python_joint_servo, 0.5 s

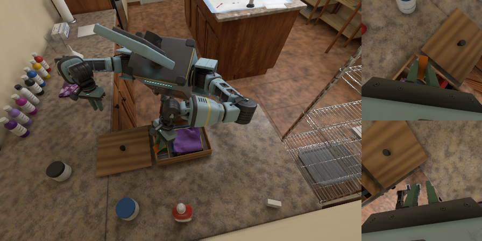R joints 143 49 -79 115 108 -105 60, 441 -221 1094, 16 0 -99, 16 -99 2, 22. L joints 138 46 -86 114 91 -78 38, 526 147 1046, 40 -25 -88, -53 -85 0, 19. Torso joints 360. Base. Camera 825 398 1763, -53 -23 -82, -32 95 -5
right.servo_j([2.502, 0.862, -1.376, 2.006, 1.879, -1.835, 1.039])
right.gripper.move(0.022)
left.servo_j([2.402, 0.808, -1.497, 1.990, 1.584, -1.358, 0.668])
left.gripper.move(0.019)
torso.move(0.360)
base.move(0.000, 0.000, 0.000)

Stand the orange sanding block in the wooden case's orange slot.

left.servo_j([2.357, 0.861, -1.451, 2.118, 1.703, -1.288, 0.395])
left.gripper.move(0.015)
base.move(0.000, 0.000, -0.001)
